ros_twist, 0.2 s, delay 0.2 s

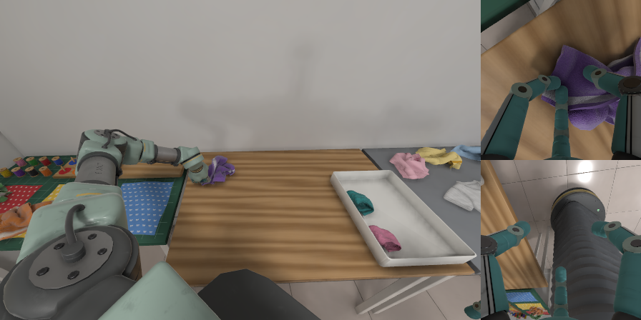R 377 -258 1000, -10 14 -98, -99 -6 10, 89, tips 0 -53 147, 46 26 146, -46 26 147. L 483 587 801, 33 26 -91, 71 57 42, 23, tips 0 42 146, 8 -5 146, -8 -3 146. Base. Head 37 39. Camera 93 53 1442, 62 47 -63, 61 -80 0

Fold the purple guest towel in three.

right_twist: {linear: {x: 0.000, y: 0.000, z: 0.000}, angular: {x: 0.00, y: 0.00, z: 0.00}}
right_gripper: {position: 0.090}
right_thumb: {thumb_x: 0.000, thumb_y: 0.000, thumb_z: 0.000}
right_index: {index_x: 0.000, index_y: 0.000, index_z: 0.000}
right_middle: {middle_x: 0.000, middle_y: 0.000, middle_z: 0.000}
left_twist: {linear: {x: -0.045, y: -0.063, z: 0.000}, angular: {x: -0.10, y: 0.12, z: 0.08}}
left_gripper: {position: 0.025}
left_thumb: {thumb_x: 0.000, thumb_y: 0.000, thumb_z: 0.000}
left_index: {index_x: 0.000, index_y: 0.000, index_z: 0.000}
left_middle: {middle_x: 0.000, middle_y: 0.000, middle_z: 0.000}
cmd_vel: {linear: {x: 0.000, y: 0.000}, angular: {z: 0.00}}
head: {pan: 0.00, tilt: 0.00}
